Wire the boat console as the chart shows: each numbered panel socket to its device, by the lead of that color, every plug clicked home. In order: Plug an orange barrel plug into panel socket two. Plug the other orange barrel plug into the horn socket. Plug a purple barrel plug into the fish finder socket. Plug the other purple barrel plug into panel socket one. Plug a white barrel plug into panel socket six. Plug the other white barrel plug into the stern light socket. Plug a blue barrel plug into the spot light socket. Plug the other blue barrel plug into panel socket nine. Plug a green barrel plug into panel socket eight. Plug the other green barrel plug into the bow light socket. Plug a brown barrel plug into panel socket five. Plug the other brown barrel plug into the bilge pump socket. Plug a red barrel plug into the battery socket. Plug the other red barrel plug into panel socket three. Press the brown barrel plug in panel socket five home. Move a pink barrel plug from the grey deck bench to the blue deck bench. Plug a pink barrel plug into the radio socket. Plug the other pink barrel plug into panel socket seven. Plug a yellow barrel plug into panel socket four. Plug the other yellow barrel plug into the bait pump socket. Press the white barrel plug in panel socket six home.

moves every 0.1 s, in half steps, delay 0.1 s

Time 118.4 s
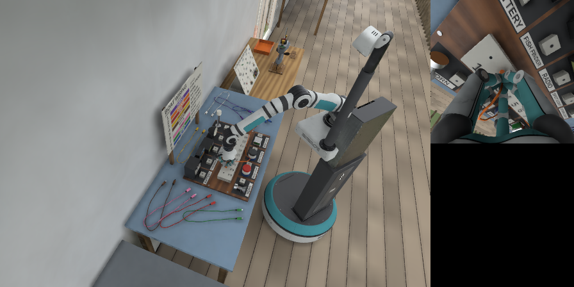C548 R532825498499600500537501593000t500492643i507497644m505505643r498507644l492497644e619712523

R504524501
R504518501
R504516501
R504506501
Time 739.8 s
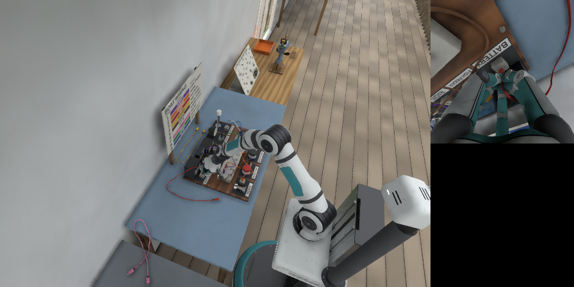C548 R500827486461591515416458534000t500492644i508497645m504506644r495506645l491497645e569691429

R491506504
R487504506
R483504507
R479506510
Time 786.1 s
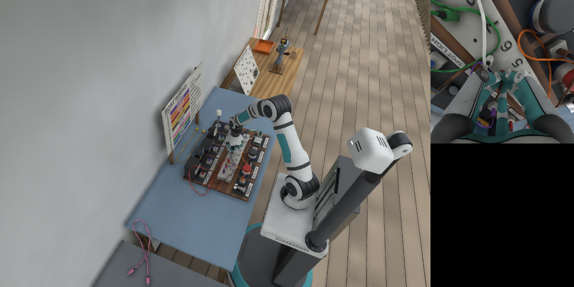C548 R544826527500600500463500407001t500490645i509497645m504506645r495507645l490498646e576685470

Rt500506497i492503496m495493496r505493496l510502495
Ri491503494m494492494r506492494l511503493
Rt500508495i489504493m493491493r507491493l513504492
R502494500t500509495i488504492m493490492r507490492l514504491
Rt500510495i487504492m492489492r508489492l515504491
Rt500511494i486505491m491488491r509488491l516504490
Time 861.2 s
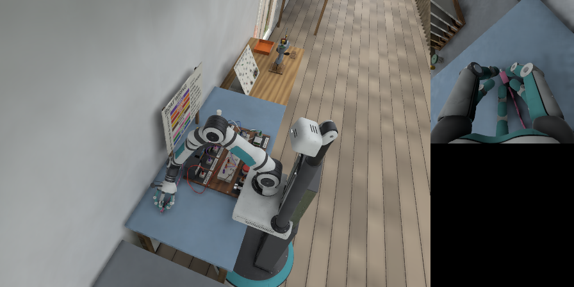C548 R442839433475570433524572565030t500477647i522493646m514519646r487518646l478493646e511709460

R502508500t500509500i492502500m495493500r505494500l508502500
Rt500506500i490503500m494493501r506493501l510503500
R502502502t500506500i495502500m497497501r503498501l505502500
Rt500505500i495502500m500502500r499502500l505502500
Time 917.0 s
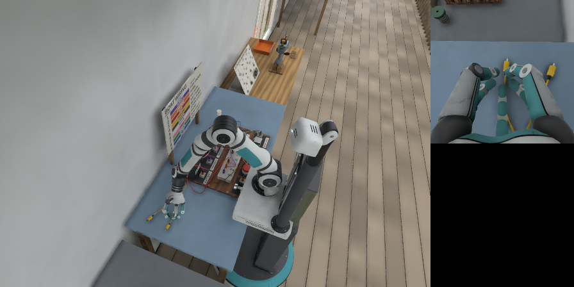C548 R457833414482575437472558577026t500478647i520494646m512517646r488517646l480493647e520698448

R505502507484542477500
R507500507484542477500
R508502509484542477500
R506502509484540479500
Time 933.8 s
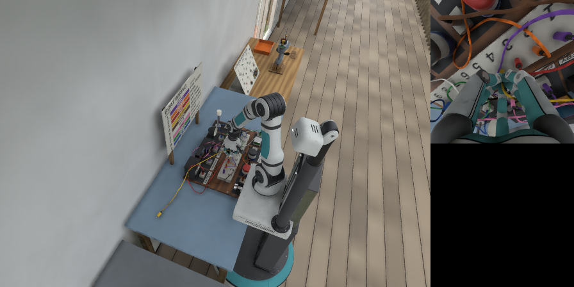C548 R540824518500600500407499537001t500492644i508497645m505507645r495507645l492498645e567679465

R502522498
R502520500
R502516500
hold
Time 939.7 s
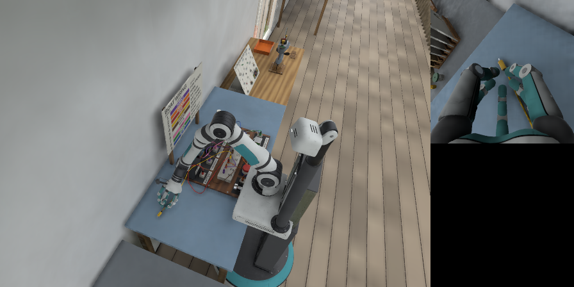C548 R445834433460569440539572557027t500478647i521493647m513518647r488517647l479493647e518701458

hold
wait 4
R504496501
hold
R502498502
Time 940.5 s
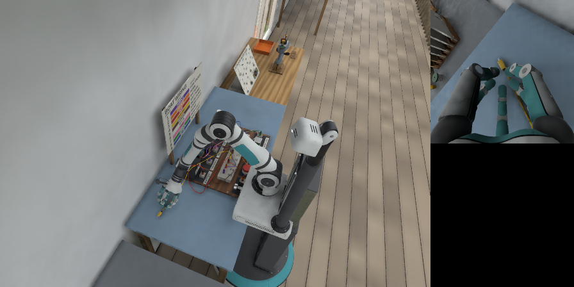C548 R446834433459570441539572557027t500478647i521493647m513518647r488517647l479493647e519701458

hold
R495500493500498500500t500498500i502500500m501501500r498502500l499500500
R484504479500494500500
R478512469500494500500
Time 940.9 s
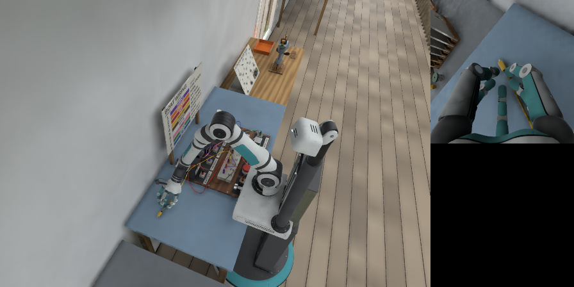C548 R444834432460570440539572558029t500477647i521493647m513518647r487518646l479493647e518701457

R476520468
R481522475
R490518488500500502500
R499514496t500504500i496501500m497497500r502497500l504501500
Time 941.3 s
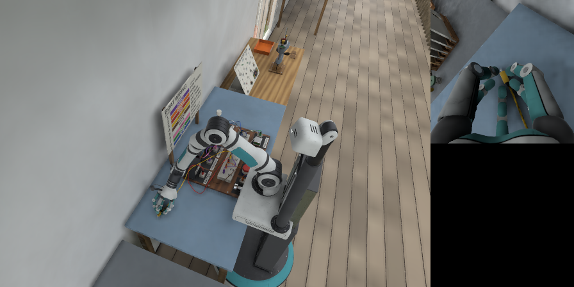C548 R439839426462570439537572559031t500476647i522493647m514519647r486519647l478493647e512706454

R502508498t500508500i493502500m495494500r504494500l508502500
R502506500t500510500i490503500m494492500r506493501l510503500
R502504502t500506499i494502499m496496499r503497500l506502499
R502502502t500505499i494502499m499500499r500502500l505502499
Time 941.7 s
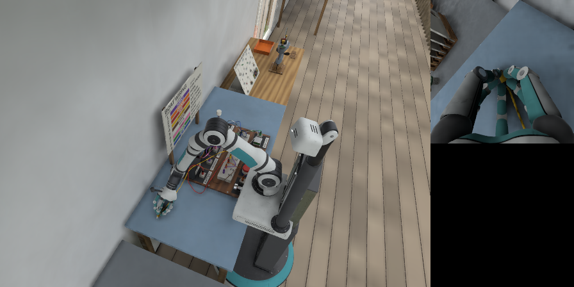C548 R439841426461570439537572559015t500485647i515495647m510512647r489512647l486495648e512707454

R502500502t500502498i496501497m496497497r504498497l505502497
Rt500504498i493502496m494494496r506496497l507502496
R505498503t500503498r506496497l506502496
Rt500501500i498501499m497498499r504498499l503501499
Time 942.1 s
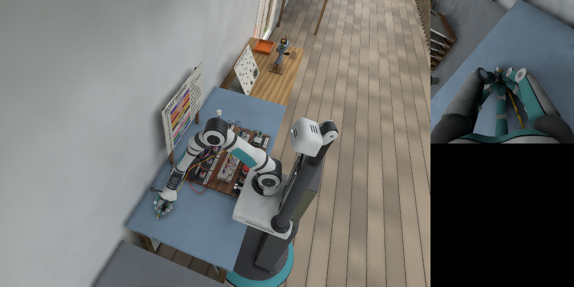C548 R439841426461570439537572559010t500488645i511496645m509509646r490510645l490497645e511708454

Rt500502499i497501498m496497498r505497498l504501498
Rt500503499i495502498m495495497r506496497l505502497
Ri495502497m494495496l506502496
Rt500503498
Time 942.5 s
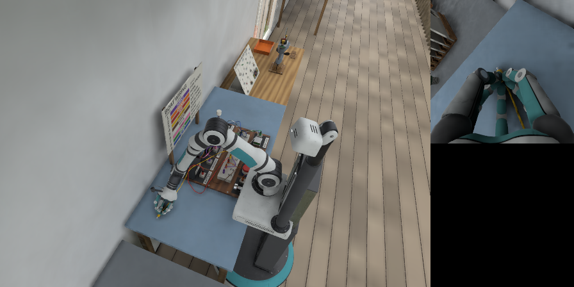C548 R440841426461570439537572559009t500489645i511496645m509509646r490510646l490497645e512708454

Rt500503498i495502497
hold
Rr506496497
hold
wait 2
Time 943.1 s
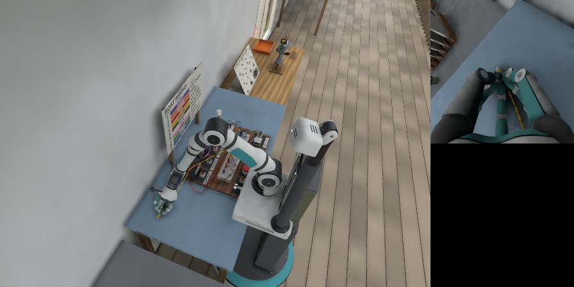C548 R440841426461570439537572559009t500489645i510497645m509509646r490510646l491497645e512708454

R502494502
R502492502
R502486502
R502482502500498500500
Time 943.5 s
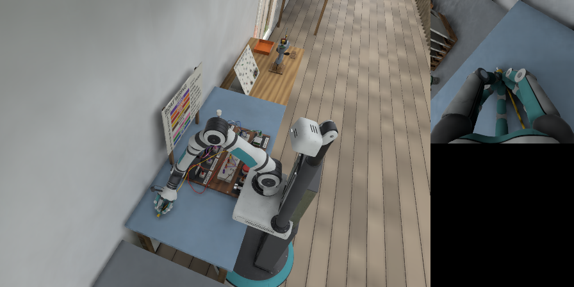C548 R440840426461570439537572559009t500489645i510497645m509509646r490510646l491497645e512707454

R499476506509484494500
R496474513518472487500
R497474517528466485500
R499476516534466486500
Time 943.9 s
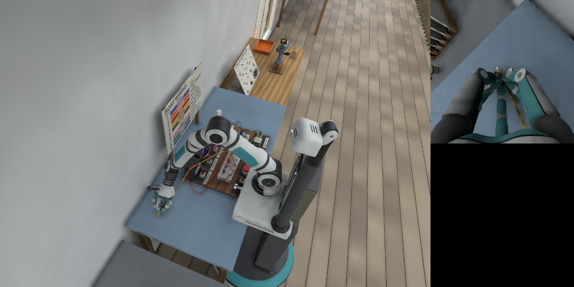C548 R439835428477579443530561573009t500489645i510497645m509509646r490510646l491497645e514704453

R501476514540468485500
R502480512546470485500m494495496r506495496
R504484509551470489500t500504498i495502497l506502497
R507486507553470492500
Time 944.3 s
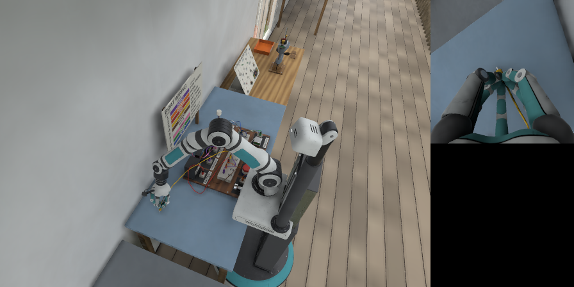C548 R440832431495594466518535592009t500489645i510497645m509509646r490510646l491497645e516702448

R509488504556472494500
R513492502557472498500t500503499r506496497l505501498
R514498499557472502500
R516502499558472504500m495495497
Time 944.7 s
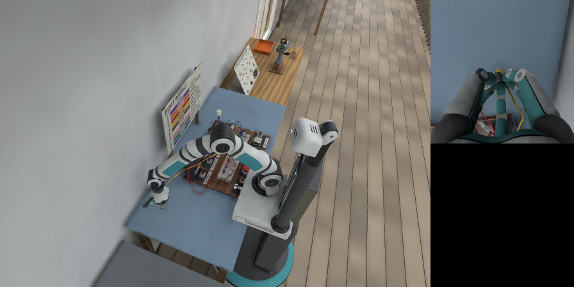C548 R442831434500599511495489599008t500490645i510497645m508509646r490509646l491498645e517700434

R518506497556470508500m494495497
R519510494553466511500r505496497l506501497
R523514494549462513500t500504498i494502497m495494496
R522516496545464514500
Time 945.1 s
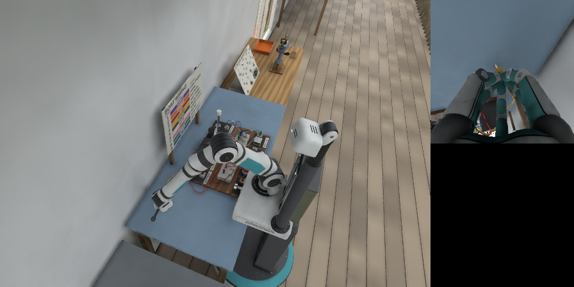C548 R444832434488589544476455586007t500489645i510497645m507509646r491509646l491498645e518700426

R515512495526476509500
R508504499r505495496
hold
R502498502502500500500t500498501i502499501m500501500r501501500l499499501
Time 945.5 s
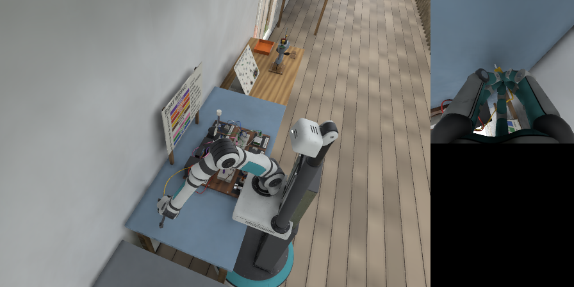C548 R446834434476580555468440574007t500489645i510497645m507509646r491510646l491497646e519702420

Rt500501499i498501499m497497498r503498498l503501498
Rt500505498i494502497m495494496r506494496l507502496
hold
hold
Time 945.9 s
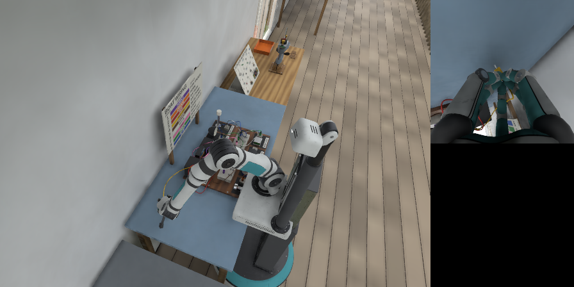C548 R446834434476580555468440573007t500489646i510497645m507509646r492510646l491497646e519702419

R502498502496504501500
R500492502483516495500t500508495i489504493m491490492r508490492l512503492
R496484503468526490500t500512492i484505489m488485488r512485488l517505488
R492482503455530488500
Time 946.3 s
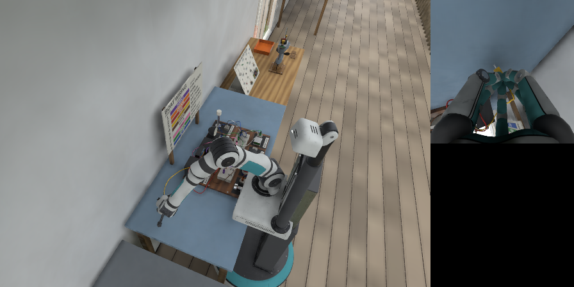C548 R446833434482585550472447580006t500490645i509497645m507508646r492509646l492498645e519701421

R492486503449532487500t500513491i482506487m487483485r513483486l519506486
R494490503445530490500t500515490i480507485m485481483r515482484l521506484
R496494503444528494500t500516490i478507484m484480482r516481483l523507483
R500500502442528496500t500516489i478507483m483479481r516480482l523507482
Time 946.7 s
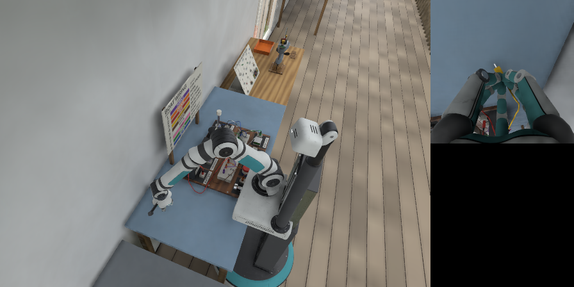C548 R445831433498599516490483598005t500491645i508497644m507508646r492509645l493498644e519699431

R503504504443528500500
R503508504443526502500m484480481
R505512505444526506500i479507484l522507483
R507518505447528508500t500515490r515481483
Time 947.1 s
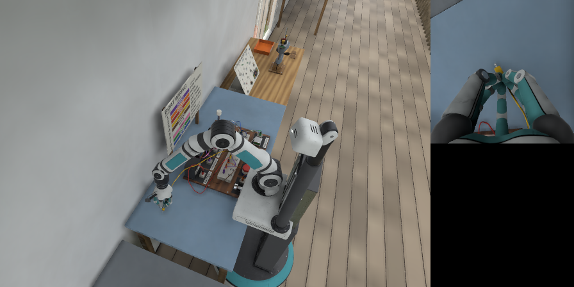C548 R444833432497597475510525596004t500491645i508497644m507508646r493508645l493498644e518699443

R507520505449528509500m484481482l522507484
R507524503454526513500
R507524503460522513500i480507485l521506484
R507520503470516512500r515482484
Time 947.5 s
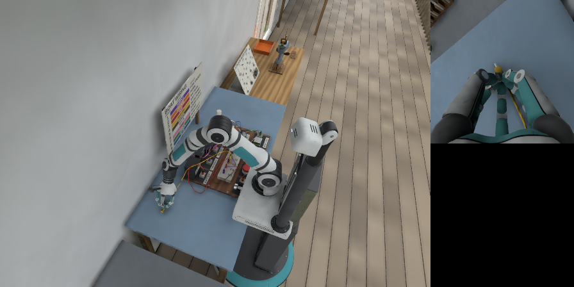C548 R445837432482581445525558577005t500491645i508497644m507508646r492508645l493498644e515703453

R505516503477512508500i480506485
R504512501487506504500m485481483
R504508501492502503500t500514491i481506486m485482483r514482484l520506485
Rt500508494i488504491m489488488r510488489l513504490
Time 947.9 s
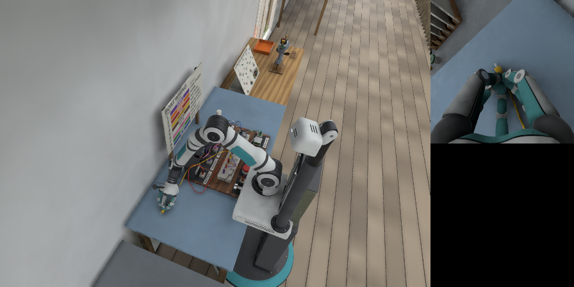C548 R445840432474571435526571566005t500491645i508497644m507508646r492508645l493498644e512708459

Rt500497499i501500498m498500496r502500497l498499498
Rt500489501i511497502m505509500r496508501l488496502
Rt500490502i511497503m505509502r495508502l487496503
hold
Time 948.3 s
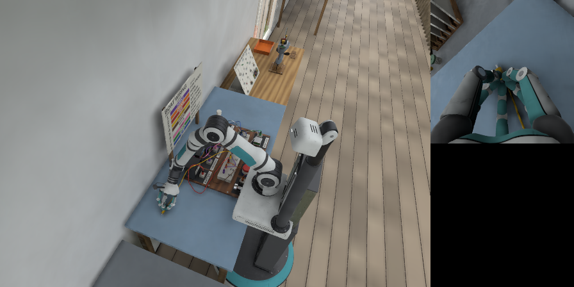C548 R445841432474571434526571566016t500483645i514495645m509512645r491513645l487496645e512709459

Rt500497501m502504501
Rm502504501r498504501
Rm502504501r498504501
R502498500m503504502
Rm503504502r498505502
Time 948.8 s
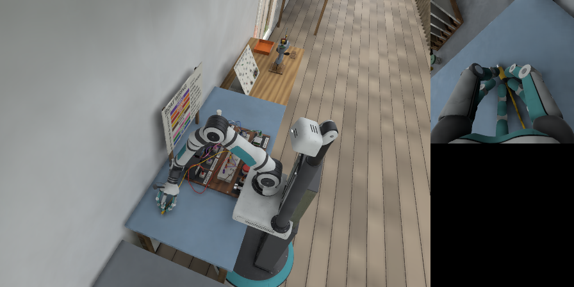C548 R445840432474571434526571566024t500479647i520494647m511515645r488515646l479493647e512709459

R502496502m503504502
R502492502r498504502
R505484507m502504502r498504502
R509478515m500502501r499502501
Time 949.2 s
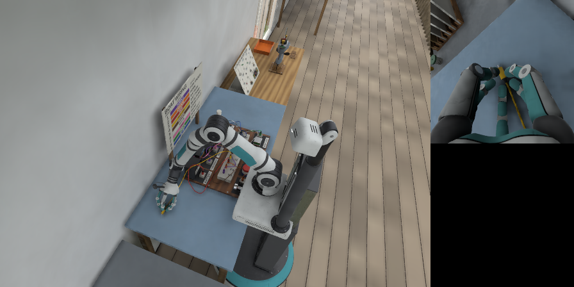C548 R445839432474571434526571566029t500479647i520494647m514519647r487519647l479493647e512708459

R512476520498500500500m499499500r500499500
R514480522496500501500m499498499r501498499
R517484527m499498499r501498499
R518486531
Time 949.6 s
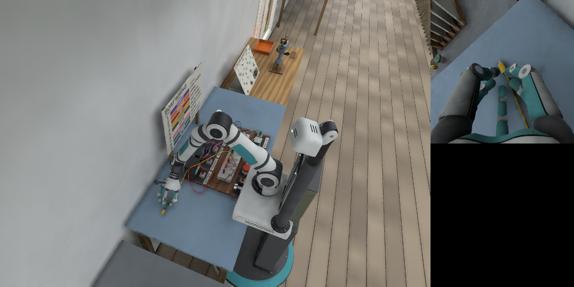C548 R447835436473570433526572564029t500478647i520494647m513519647r487519647l479493647e515705461

R512490520
R505496507
hold
hold
R492504481t500499500i502499500m500501500r499500500l499500500
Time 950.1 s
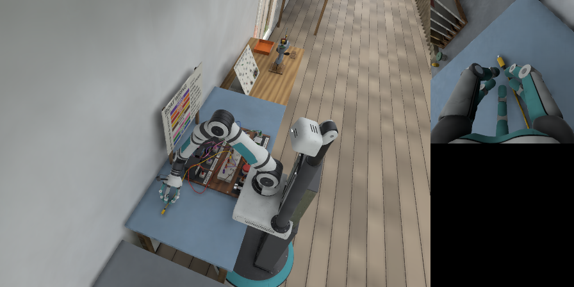C548 R449834440473569433526572564028t500479647i520494647m513518647r487518647l479493647e517704463

R483508462t500498500i503499500m501501500r499501500l498499500
R483510462
R489510474
R492510479
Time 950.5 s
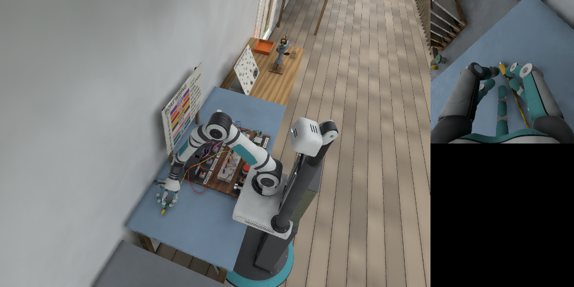C548 R446836434474570433526572565030t500477647i522493647m514519647r486519647l478493647e515706460

R492510481
R495514485
R499516492t500502500i498501500m498498500r501498500l503501500
R502512498t500506500i495502500m496495500r504495500l506502500
